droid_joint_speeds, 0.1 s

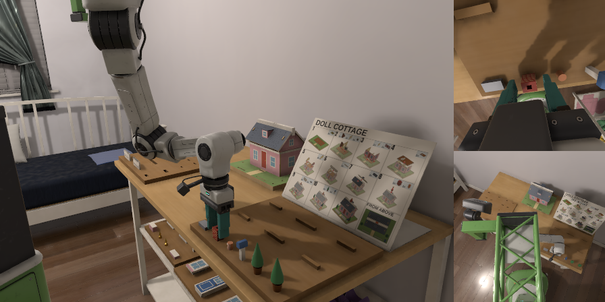R joints -32 26 124 120 -22 -103 -73, 360 -262 849, 0 0 -100, -47 -88 0, 50. Torso joints 573. Base. Camera -332 -711 1314, 82 49 -29, 50 -86 -3

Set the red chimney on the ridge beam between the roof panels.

[0.00, 0.00, 0.01, -0.03, 0.01, 0.03, 0.00, 0.57, 0.000, 0.000, 0.000, 0.00]
